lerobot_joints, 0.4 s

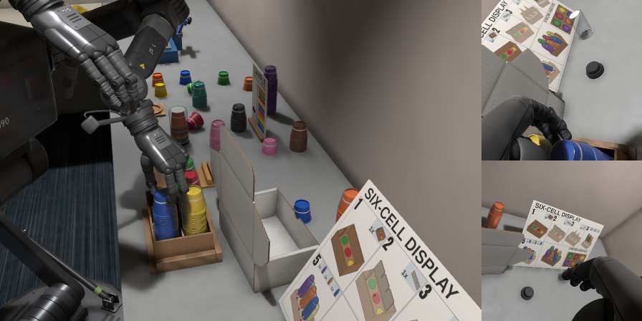R joints 120 41 -68 98 -96 106 -126, 464 -186 439, 0 0 -100, 100 0 0, 96, tips 15 -12 123, 21 106 124, 4 106 125, -13 107 122, -28 104 102. L joints 117 12 -110 103 71 -60 82, 480 -56 166, -1 0 -100, -95 30 1, 33, tips 15 -20 125, 23 -68 125, 6 -68 125, -10 -42 56, -22 -42 51. Torso joints 258. Base. Camera 887 -739 745, -28 80 -54, 94 34 0
{"right_j1.pos": 120.5, "right_j2.pos": 41.3, "right_j3.pos": -67.8, "right_j4.pos": 98.2, "right_j5.pos": -96.0, "right_j6.pos": 106.0, "right_j7.pos": -125.5, "right_grip.pos": 100, "right_thumb_x.pos": 15.0, "right_thumb_y.pos": -12.0, "right_thumb_z.pos": 123.1, "right_index_x.pos": 21.1, "right_index_y.pos": 105.6, "right_index_z.pos": 124.2, "right_middle_x.pos": 4.0, "right_middle_y.pos": 106.3, "right_middle_z.pos": 125.3, "right_ring_x.pos": -12.5, "right_ring_y.pos": 106.7, "right_ring_z.pos": 121.6, "right_little_x.pos": -28.1, "right_little_y.pos": 104.4, "right_little_z.pos": 102.2, "left_j1.pos": 116.7, "left_j2.pos": 12.4, "left_j3.pos": -110.5, "left_j4.pos": 102.8, "left_j5.pos": 70.7, "left_j6.pos": -60.3, "left_j7.pos": 81.9, "left_grip.pos": 35, "left_thumb_x.pos": 15.2, "left_thumb_y.pos": -19.9, "left_thumb_z.pos": 124.6, "left_index_x.pos": 23.4, "left_index_y.pos": -68.1, "left_index_z.pos": 125.4, "left_middle_x.pos": 6.1, "left_middle_y.pos": -68.0, "left_middle_z.pos": 125.5, "left_ring_x.pos": -10.5, "left_ring_y.pos": -41.9, "left_ring_z.pos": 55.9, "left_little_x.pos": -22.2, "left_little_y.pos": -42.2, "left_little_z.pos": 50.8, "t1.pos": 258.5, "forward.pos": 0.0, "left.pos": 0.0, "turn_left.pos": 0.0}

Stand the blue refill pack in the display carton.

{"right_j1.pos": 120.5, "right_j2.pos": 41.3, "right_j3.pos": -67.8, "right_j4.pos": 98.2, "right_j5.pos": -96.1, "right_j6.pos": 105.9, "right_j7.pos": -125.6, "right_grip.pos": 100, "right_thumb_x.pos": 14.9, "right_thumb_y.pos": -12.0, "right_thumb_z.pos": 123.1, "right_index_x.pos": 21.1, "right_index_y.pos": 105.6, "right_index_z.pos": 124.3, "right_middle_x.pos": 3.9, "right_middle_y.pos": 106.3, "right_middle_z.pos": 125.3, "right_ring_x.pos": -12.6, "right_ring_y.pos": 106.7, "right_ring_z.pos": 121.6, "right_little_x.pos": -28.2, "right_little_y.pos": 104.3, "right_little_z.pos": 102.2, "left_j1.pos": 116.2, "left_j2.pos": 12.4, "left_j3.pos": -110.7, "left_j4.pos": 102.9, "left_j5.pos": 70.0, "left_j6.pos": -60.2, "left_j7.pos": 82.2, "left_grip.pos": 19, "left_thumb_x.pos": 15.2, "left_thumb_y.pos": -24.8, "left_thumb_z.pos": 123.6, "left_index_x.pos": 23.4, "left_index_y.pos": -66.1, "left_index_z.pos": 124.4, "left_middle_x.pos": 6.1, "left_middle_y.pos": -66.0, "left_middle_z.pos": 124.4, "left_ring_x.pos": -10.7, "left_ring_y.pos": -42.1, "left_ring_z.pos": 55.8, "left_little_x.pos": -21.8, "left_little_y.pos": -42.2, "left_little_z.pos": 50.6, "t1.pos": 258.5, "forward.pos": 0.0, "left.pos": -0.1, "turn_left.pos": 0.0}
